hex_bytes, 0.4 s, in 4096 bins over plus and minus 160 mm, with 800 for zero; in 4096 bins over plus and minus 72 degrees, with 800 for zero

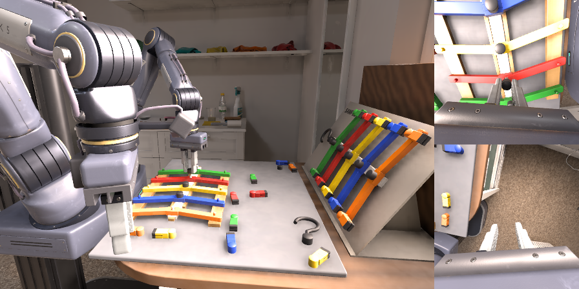R -128 205 297, 0 100 0, 23 0 -97, 34. L -94 303 786, 0 100 0, -93 0 37, 18. Base. Camera 1190, -1 27 96, 100 2 0

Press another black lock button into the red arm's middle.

800800800800800800B197EB7F78098047F47FFFF5800800800
